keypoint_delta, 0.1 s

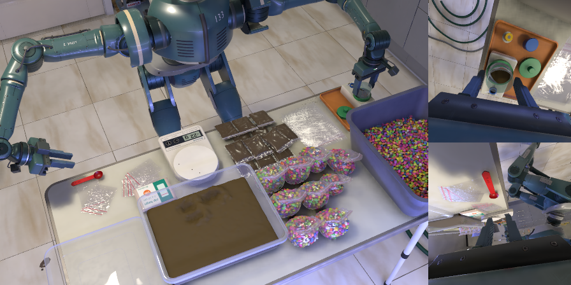R -468 1125 905, 75 59 29, -37 0 93, 27. L 511 1154 1245, 0 100 1, -88 0 -48, 62. Base. Camera 1233, -1 76 65, 100 2 0

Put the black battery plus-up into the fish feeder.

R500500500 L501488499 B500500500
